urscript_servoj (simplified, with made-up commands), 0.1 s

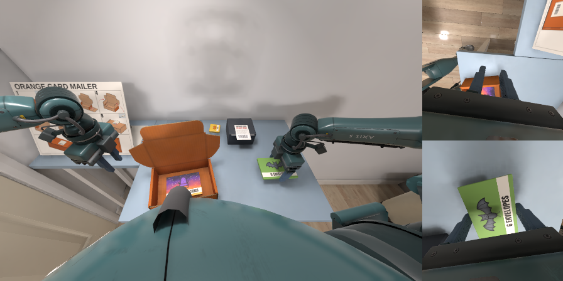R joints 90 76 -114 125 -105 70 -30, 332 -323 42, 0 -1 -100, -99 15 0, 90. L joints 107 56 -114 117 -85 78 -51, 398 235 142, -1 0 -100, 94 -34 -1, 30. Torso joints 442. Base. Head -11 49. Camera 106 -16 517, 65 -13 -75, -20 -98 0
right: servoj([1.5621, 1.3322, -1.9940, 2.1761, -1.8363, 1.2295, -0.5298])
right: rq_move(46)
left: servoj([1.8720, 0.9745, -1.9880, 2.0496, -1.4879, 1.3568, -0.8848])
left: rq_move(185)
set_torso([0.442])
set_base([0.000, 0.000, 0.0000])
set_head([-0.1994, 0.8489])

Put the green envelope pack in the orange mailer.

right: servoj([1.5790, 1.2346, -1.9669, 2.2397, -1.8231, 1.2770, -0.3930])
right: rq_move(53)
set_base([0.000, 0.000, 0.0001])
set_head([-0.2016, 0.8472])
